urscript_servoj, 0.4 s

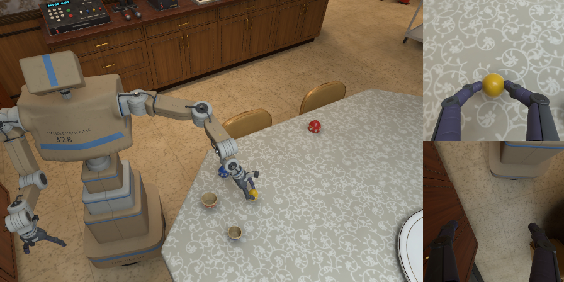R joints 28 -8 -3 89 -13 -115 -72, 433 -201 -4, 0 0 -100, 0 100 0, 126, tips 0 -74 146, 0 74 147. L joints 85 71 -96 60 -62 -22 -123, 393 735 61, 17 47 -87, 94 -34 -1, 35, tips 0 25 145, 0 -26 146. Torso joints 440. Base. Camera 1106 401 1191, -69 14 -71, 21 98 -1
servoj([0.4858, -0.1360, -0.0601, 1.5458, -0.2261, -2.0122, -1.2521]) # right
rq_move(0) # right
set_thumb([0.000, -0.074, 0.146]) # right
set_index([0.000, 0.074, 0.147]) # right
servoj([1.4868, 1.2414, -1.6768, 1.0487, -1.0833, -0.3764, -2.1490]) # left
rq_move(185) # left
set_thumb([0.000, 0.025, 0.145]) # left
set_index([0.000, -0.026, 0.146]) # left
set_torso([0.440])
set_base([0.000, 0.000, 0.0000])

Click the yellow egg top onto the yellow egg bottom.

servoj([0.4823, -0.1361, -0.0583, 1.5503, -0.2265, -2.0126, -1.2538]) # right
servoj([1.6053, 1.2521, -1.6260, 1.2405, -1.1813, -0.3984, -2.2840]) # left
rq_move(214) # left
set_thumb([0.000, 0.005, 0.138]) # left
set_index([0.000, 0.005, 0.134]) # left
set_base([0.000, 0.000, -0.0001])
